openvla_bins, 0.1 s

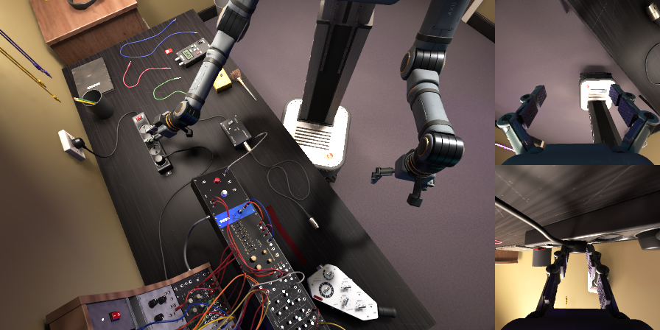R -369 -111 1013, -76 26 60, -1 91 -41, 30. L 426 57 777, 8 39 92, -97 -20 17, 106. Camera 920, -7 -39 -92

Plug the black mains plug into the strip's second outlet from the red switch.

128 128 128 127 127 129 116 128 128 128 128 128 128 255
